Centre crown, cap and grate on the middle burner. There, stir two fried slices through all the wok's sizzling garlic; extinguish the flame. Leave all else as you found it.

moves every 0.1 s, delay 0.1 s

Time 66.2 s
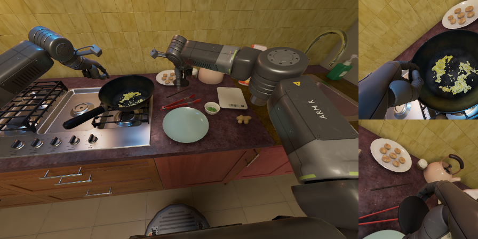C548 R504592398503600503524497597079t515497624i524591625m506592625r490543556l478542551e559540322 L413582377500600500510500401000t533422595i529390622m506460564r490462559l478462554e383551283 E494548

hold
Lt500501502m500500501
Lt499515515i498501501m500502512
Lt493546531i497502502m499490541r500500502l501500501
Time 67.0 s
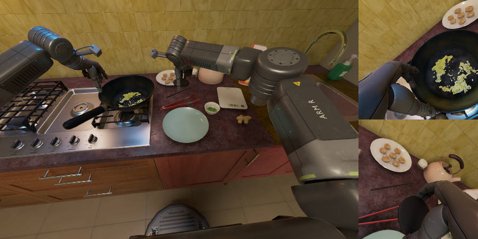C548 R504592398503600503524497597079t515497624i524591625m506592625r490543556l478542551e559540322 L413582377500600500510500401080t520498627i525393624m505412626r490461563l479462557e383551283 E494548

Lm501490499r500499501
Lr500499501l500499501
Lr500499501 B500501500
Lr500499501 B501505500
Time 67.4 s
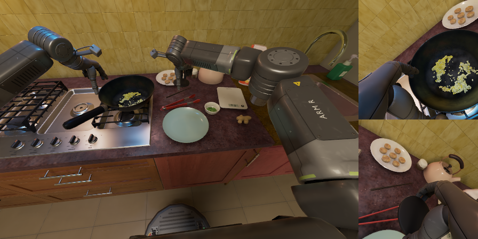C548 R504592398503600503524497597079t515497624i524591625m506592625r490543556l478542551e559540322 L413582377500600500510500401096t515512623i524394624m506394625r490460565l478461559e383551283 E494548

Lr500499501 B501510500
Lr500500501 B502516500
B503521500
B503526500
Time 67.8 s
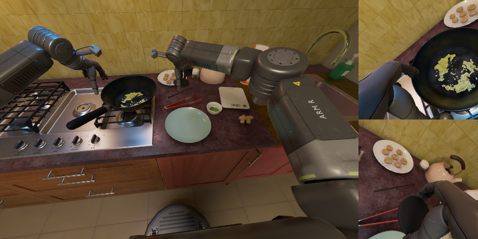C548 R504592398503600503524497597079t515497624i524591625m506592625r490543556l478542551e559540322 L412582377500600500510500401096t515513623i524394624m506394625r490460566l478461559e383551283 E494548

B504531500
B504535500
B505539501
B505543501
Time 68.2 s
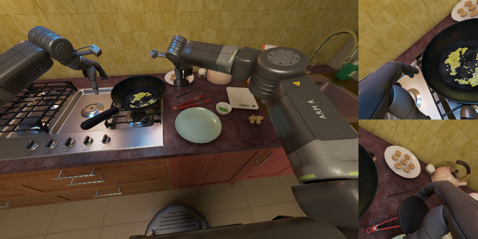C548 R504592398503600502524497597079t515497624i524591625m506592625r490543556l478542551e561540322 L413582377500600500510500401096t515513623i524394624m506394625r490460566l478461559e385551283 E494548

B506547500
B506550500
L500499499 B507553500
B507556500
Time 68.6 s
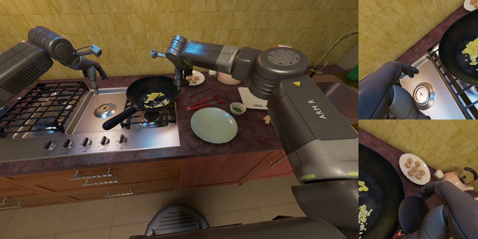C548 R504592398503600503524497597079t515497624i524591625m506592625r490543556l478542551e562540322 L413582377500600500510500401096t515513623i524394624m506394625r490460566l478461559e386551283 E494548

B507558500
B507559500
B508561501
B508562501
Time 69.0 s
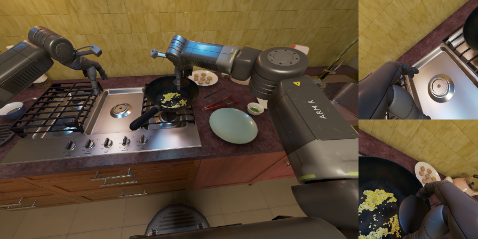C548 R504592398503600503524497597079t515497624i524591625m506592625r490543556l478542551e559540322 L413582377500600500510500401096t515513623i524394624m506394625r490460566l478461559e383551283 E494548

B508562500
B508563500
B508562500
B508561500
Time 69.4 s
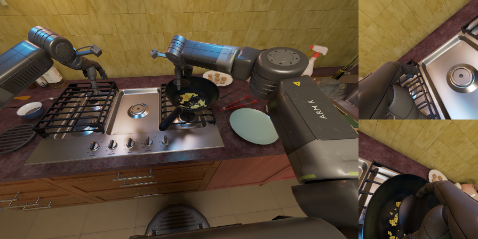C548 R504592398503600503524497597079t515497624i524591625m506592625r490543556l478542551e563540322 L413582377500600500510500401096t515513623i524394624m506394625r490460566l478461559e387551283 E494548

B507559500
B507557501
B507554501
B506551500
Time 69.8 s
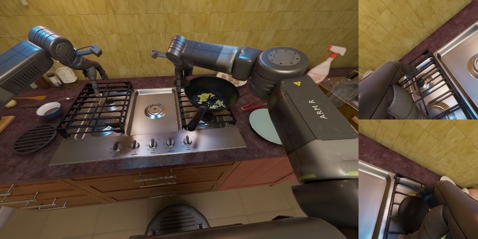C548 R504592398503600503524497597079t515497624i524591625m506592625r490543556l478542551e563540322 L413582377500600500510500401096t515513623i524394624m506394625r490460566l478461559e387551283 E494548

B506549500
B506546500
B505541500
B504538500
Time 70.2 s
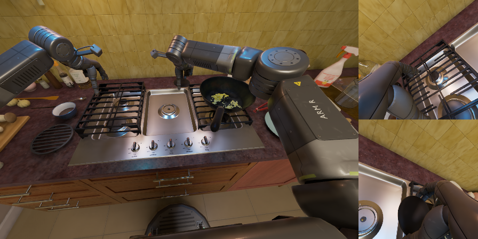C548 R505592398503600503524497597079t515497624i524591625m506592625r490543556l478542551e562540322 L413582377500600500510500401096t515513623i524394624m506394625r490460566l478461559e386551283 E494548

B504533500
B504528500
B503523500
B502519500
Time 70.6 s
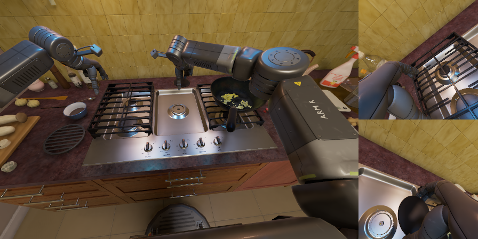C548 R505592398503600503524497597079t515497624i524591625m506592625r490543556l478542551e562540322 L413582377500600500510500401096t515513623i524394624m506394625r490460566l478461559e385551283 E494548

B502513500
B501508500
hold
hold
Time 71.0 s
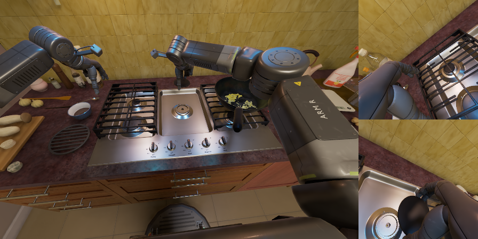C548 R505592398503600503524497597079t515497624i524591625m506592625r490543556l478542551e561540322 L413582377500600500510500401096t515513623i524394624m506394625r490460566l478461559e384551283 E494548

R502499498
R501505499
R500512499
R501521500
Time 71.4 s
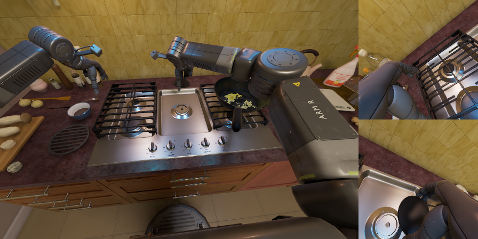C548 R504594398503600503524497597079t515497624i524591625m506592625r490543556l478542551e559541322 L413582377500600500510500401096t515513623i524394624m506394625r490460566l478461559e383551283 E494548

R503527500
R505531500
R505534500
R505535500e497518501
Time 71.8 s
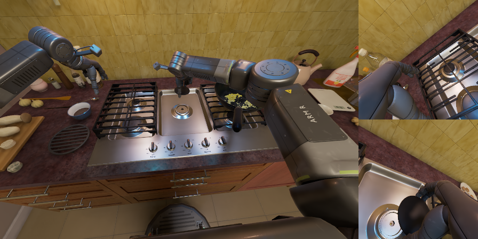C548 R505604399503600502524497597079t515497624i524591625m506592625r490543556l478542551e560547323 L413582377500600500510500401096t515513623i524394624m506394625r490460566l478461559e383551283 E494548

R504536500e496517500
R503533500e495519500
R503532500e495519499
R503527500e493516500
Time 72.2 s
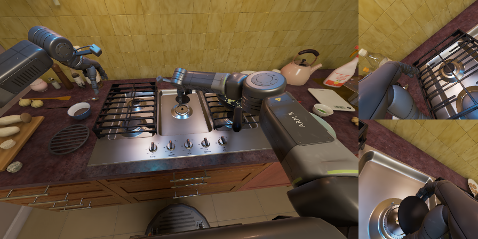C548 R506622399503600502524497597079t515497624i524591625m506592625r490543556l478542551e559555323 L413582377500600500510500401096t515513623i524394624m506394625r490460566l478461559e383551283 E494548

R503523499501500500500
R502517499
R501513499
R501509499
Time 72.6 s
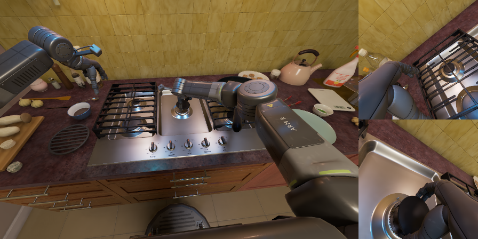C548 R507632400503600503524496597079t515497624i524591625m506592625r490543556l478542551e557561323 L413582377500600500510500401096t515513623i524394624m506394625r490460566l478461559e383551283 E494548

R501506499
R501502499
hold
hold
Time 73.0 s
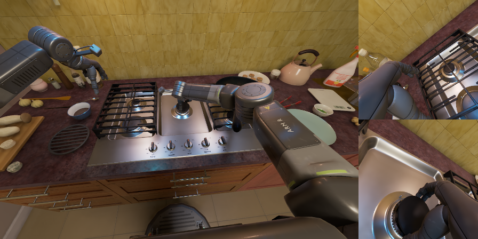C548 R507635400503600503524496597079t515497624i524591625m506592625r490543556l478542551e556563322 L413582377500600500510500401096t515513623i524394624m506394625r490460566l478461559e383551283 E494548

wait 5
R500499498
R500500498
R500503498500500501500
R500504498
R500504498500500501500
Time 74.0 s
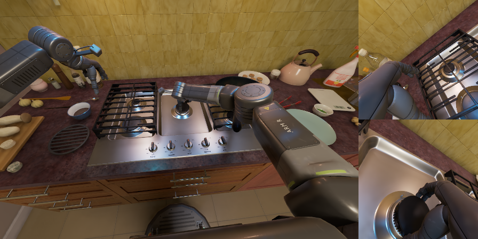C548 R507636399502600503524496597079t515497624i524591625m506592625r490543556l478542551e556563322 L413582377500600500510500401096t515513623i524394624m506394625r490460566l478461559e383551283 E494548

R500504499
R501503499
R501501499
hold
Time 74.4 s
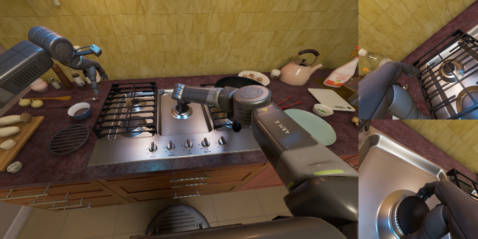C548 R506638399502600503524497597079t515497624i524591625m506592625r490543556l478542551e555565322 L413582377500600500510500401096t515513623i524394624m506394625r490460566l478461559e383551283 E494548

hold
hold
R501500499
hold
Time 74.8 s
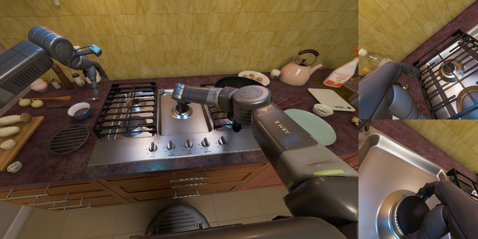C548 R506638399502600503524496597079t515497624i524591625m506592625r490543556l478542551e555565322 L413582377500600500510500401096t515513623i524394624m506394625r490460566l478461559e383551283 E494548

hold
R502500499t501511501i500493501m500494500
Rt500504500i500498500m500498500
Rt500499500i500501500m500501500
Rt500499500m500502500
Rt500499500i500502500m500502500
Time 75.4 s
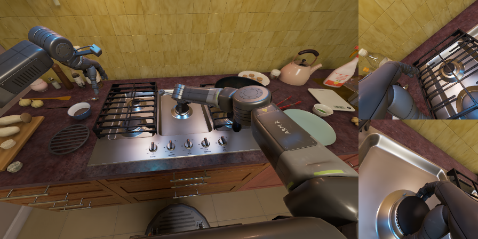C548 R506638400502600503524496597082t515496624i524592625m506593625r490543556l478542551e555565322 L413582377500600500510500401096t515513623i524394624m506394625r490460566l478461559e383551283 E494548

Rt500498500i500503500m500502500
Rt500495500i500507500m500507500r500499501l500499501
Rt500493499i499509500m500511500r500499502l500498504
Rr500498506l500499503
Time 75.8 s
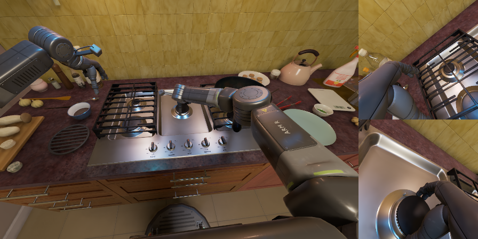C548 R506639399502600503524497597093t515491624i524599625m506599625r490542556l478541552e555565322 L413582377500600500510500401096t515513623i524394624m506394625r490460566l478461559e383551283 E494548

Rt500499500i500504499r500499504l501498504
R501498499m500501500r500499507l501498503 Lt500497501i500503501m500503500
R501494499l501499503 Lt500492501i500508501m500508500
R500489498i500501500r500499503 Lt500488501i500511501m500512500
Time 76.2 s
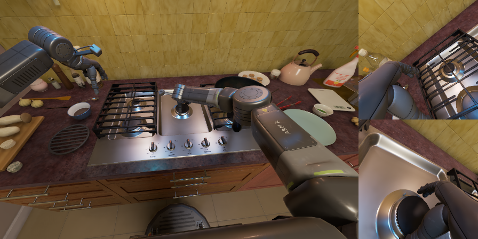C548 R506638399502600503524497597096t515488623i524604625m506605625r490541563l479538557e555565322 L413582377500600500510500401096t515511623i524396625m506396625r490460566l478461559e383551283 E494548

R499481498r500500502l500500501 L501500500t500488501i500512500m500512500
R497474498t500503501i500493501m500497500l500500502 L500501501t500496501i500501500m500502500
R493467498t500504501i500493501m500495500e497482502 L499505503t500482501i499507501m500508500r500500498l501500499
R488463497500498500500t500506501i500494500m500493500e496478501 L499509506t500497500i500504500m500504500r500499500l501500500
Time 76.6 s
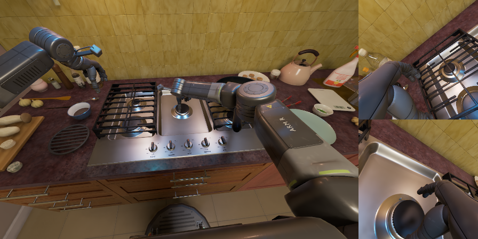C548 R505630399502600503524496597096t515490624i524600626m506604625r490540566l479538559e557562323 L412583378500600500510500401078t515499625i524406626m506407625r490460566l478461559e383552283 E494548

R481463495500495501500t500510500i500493500m500490500e494480501 L497514509t500501499i500502499r500500501
R475467493499492501500t500512500m500488500 L496517511t500504499i500501499r500500501
R469473491498487500500i500495500m500495500 L496519512t500490499i500503500m500507499r500500499l500500499
R466480490498485500500i500496500m500495500 L496520513t500500499i500501500m500501500r499500500l500500501
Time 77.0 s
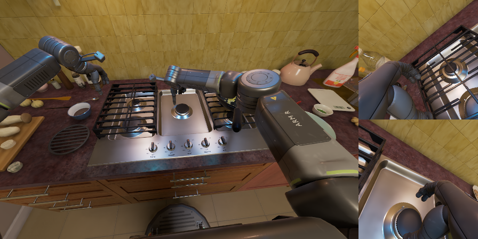C548 R497617398501600503518497598077t515501625i524593626m506593625r490541566l479539560e555553323 L411589382500600499510499401070t515496625i524411625m506411625r490460566l479461559e385554285 E494548

R463486490499485501500t500504500r500500499 L495520513t500502500m500499500r500500501
R461490490499486501500t500512500i500494500m500493499r500500497l501501498 L495519513r500500501l500500501
R458495492499490501500t500502500i500499500m500499500r500499500l500501500 L496519513
R455499494500493501500t500497500r500500501e455515493 L496519513
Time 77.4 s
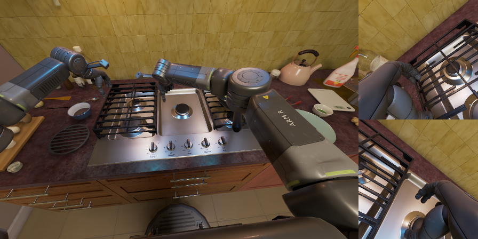C548 R481610394500600501496499600064t515509625i524588625m506587625r490541565l479539559e547552322 L408598388500600499510499401067t515494624i524412625m506412625r490460566l479461560e389558288 E494548

R456504495l500500501e449519488 L495519513
R459507496500499500500t500496500 L495520513
R468506497 L496518512
R477503497 L497515511
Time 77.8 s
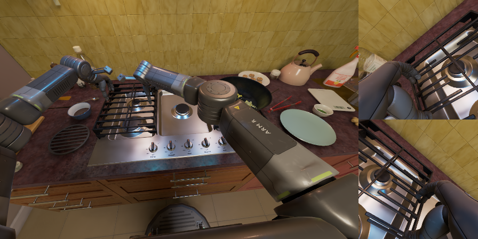C548 R462612392500600500489500599067t515506625i524588626m506588625r490540566l479539560e527558317 L406607394500600499510499401068t515495625i524412625m506412625r490460566l479461560e394561292 E494548

R490501498 L498511508
L500507505
L501503502
hold
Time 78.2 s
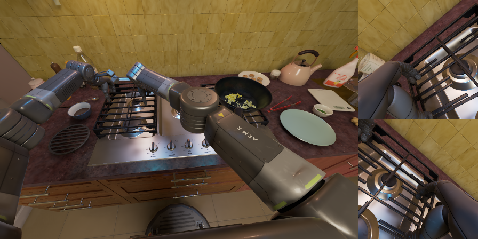C548 R455613392500600500489500599068t515505625i524588625m506588625r490540566l479539560e515559311 L405613398500600499510499401068t515495625i524412625m506412625r490460566l479461560e399564296 E494548

hold
hold
hold
hold
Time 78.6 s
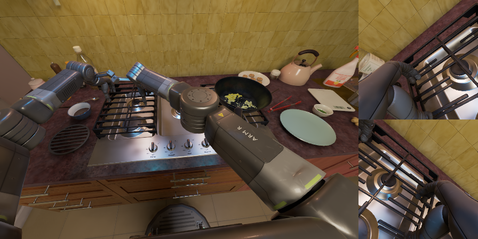C548 R455613392500600500490500599068t515505625i524588625m506588625r490540566l479539560e515559311 L404613398500600500510500401068t515495625i524412625m506412625r490460566l479461560e399564296 E494548

hold
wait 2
R504501495 L503500496
R506504492 L505503493
R508507491 L506507492
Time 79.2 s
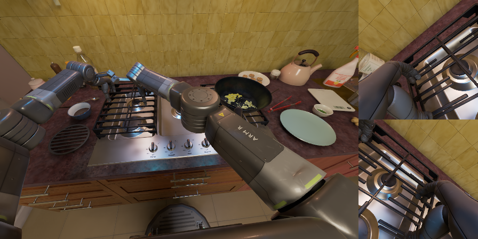C548 R455613392500600500490500599068t515505625i524588625m506588625r490540566l479539560e516559312 L405613398500600500510500401068t515495625i524412625m506412625r490460566l479461560e399564295 E494548

R508509491 L506509492
R506510493 L505510494
R504510494 L504510495
R502508496 L502508497
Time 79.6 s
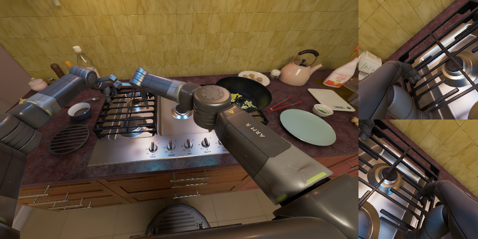C548 R458617389500600500490500599068t515505625i524588625m506588625r490540566l479539560e524561316 L406617396500600500510500401068t515495625i524412625m506412625r490460566l479461560e396566293 E494548

R502505498 L501505498
R502502499
R502500499
hold
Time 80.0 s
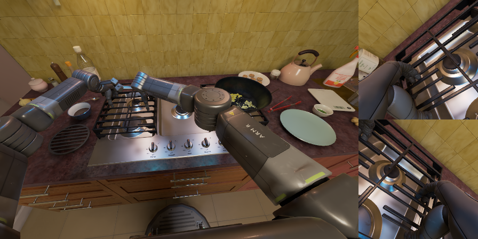C548 R458621388500600500490500599068t515505625i524588625m506588625r490540566l479539560e525563316 L407621395500600500510500401068t515495625i524412625m506412625r490460566l479461560e396568293 E494548

Rt500502500i500498500m500497500 L501499499t500498500i500503500m500503500
Rt500504500i500495500m500495500 Lt500496500i500505500m500505500
Rm500495500 Li500505500m500505500
Rt500504500i500495500m500495500 Lt500496500i500505500m500505500
Rt500504500i500495500m500495500 Lt500496500i500505500m500505500
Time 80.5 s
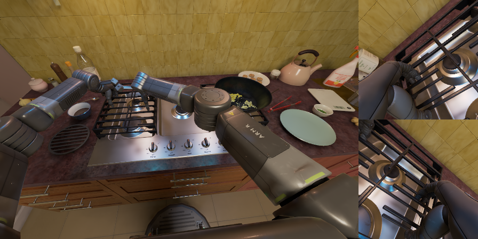C548 R458621389500600500490500599062t515508625i524585625m506584625r490540566l479539560e524563316 L407621395500600500510500401062t515492625i524415625m506416625r490460566l479461560e396568293 E494548

Rt500504500i500495500m500495500 Lt500496500i500505500m500505500
Rt500504500i500495500m500495500 Lt500496500i500505500m500505500
Rt500504500i500495500m500495500 Lt500496500i500505500m500505500
Rt500504500i500495500m500495500 Lt500496500i500505500m500505500
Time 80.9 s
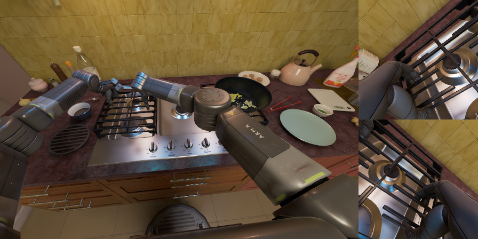C548 R458621389500600500490500599050t515513625i524578626m506578625r490540566l479539560e524563316 L407621395500600500510500401050t515487625i524422625m506422625r490460566l479461560e396568293 E494548

Rt500504500i500495500m500495500 Lt500496500i500499500m500499500
Rt500499500i500499500m500495500 Lt500496499i500502499m500502499r500500499
Rt500506499i500497499m500498499r500500499 Lt500486498i499507499m500506498r500500497l500500498
Rt501515498i499493499m500494498r500500497l500500498 Lt501478496i499512498m500512497
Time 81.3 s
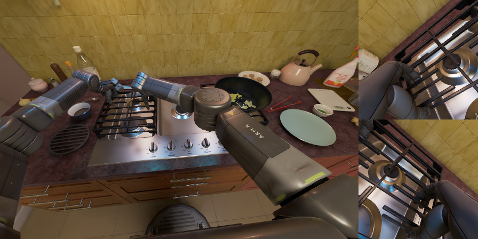C548 R458621389500600500490500599045t515514625i524575626m506573626r490540566l479539560e524563316 L407621395500600500510500401046t515484624i524424625m506424625r490460566l479461560e396568293 E494548

Rt501525495i499488498m500490496l501500497 Lt501477495i499513498m500512497r500500497l501500497
Rt502525495i499488498r500500497 Lt502476495i499513498m499512497r500500497
Rt502525494i499486497m500488496r500500497l501501497 Lt502476495i499513498r500500497l501499497
Rr500500497 Lr500500497
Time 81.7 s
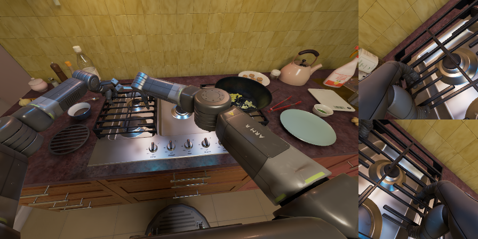C548 R458621388500600500490500599040t515518624i524573625m506571625r490540563l479539557e525563315 L407621395500600499510499401041t515482624i524426625m506427625r490460562l479461557e396568293 E494548

Rr500500497l500500498 Lm500511497r500500497l500500498
Rm499490497r500500497l500500498 Lr500499497l500500498
hold
Rr500501497l500501498 Lr500499498l500499498
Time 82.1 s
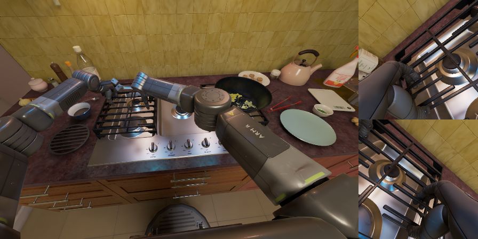C548 R458621388500600500490500599039t515518624i524573625m506570625r491540560l479540554e525563315 L407621395500600499510499401041t515483624i524426625m506427625r490460559l479460554e396568293 E494548

L501496498
L501495498
Rr499501499l500501499 Lr499499499l500499499
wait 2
R502493498m500490497r500502499l500500499 L502492498r500498499l500500499
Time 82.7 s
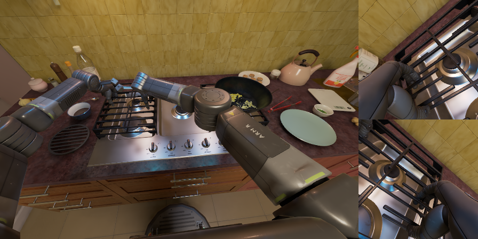C548 R458621388500600500490500599039t515518624i524573625m506570625r490542557l478542552e525563315 L407621394500600499510499401041t516483624i524426625m506427625r490458557l478458552e396568292 E494548

R502490498 L502488498
R504485498 L504483499e500490501
R507482497 L507481499501500500500e501490503
R515479498 L515479499
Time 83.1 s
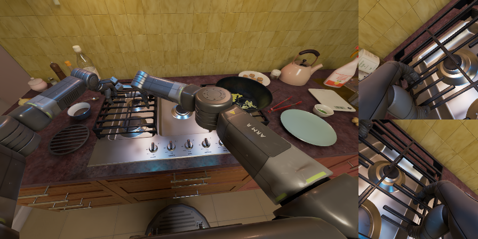C548 R459619388500600500490500599039t515518624i524573625m506571625r490543556l478542551e526561315 L407619394500600499510499401041t516483624i524426625m506427625r490457556l478458551e396566292 E494548

R522481499e522490508 L522481500
R533487501e531492510 L533486502
R541492502e537495510 L541492503
R547495503e542498508 L547494503
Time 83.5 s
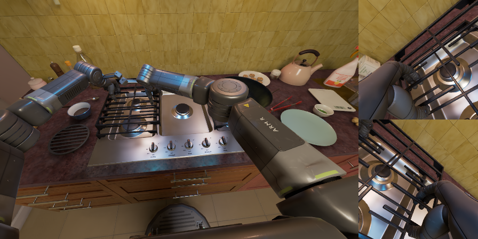C548 R467613389500600500490500599039t516518624i524573625m506570625r490543556l478542551e538558320 L416613395500600500510500401041t515483624i524426625m506427625r490457556l478458551e398563294 E494548

R549495503e544498505 L549494503
R551496502e543499503 L551496502
R551495503e542498500 L551495503
R551496503e541499497 L551495503
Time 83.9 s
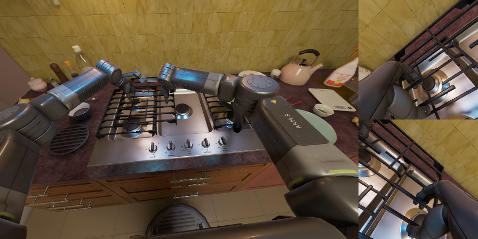C548 R484613390500600500490500599039t516518624i524573625m506571625r490543556l478542551e557557322 L433613397500600500510500401041t515483624i524426625m506427625r490457556l478458551e406563299 E494548

R551497503e538499496 L551496503
R552496504e537499494 L552496503
R551496503e534500493 L551497503
R546496503e531500491 L546496503
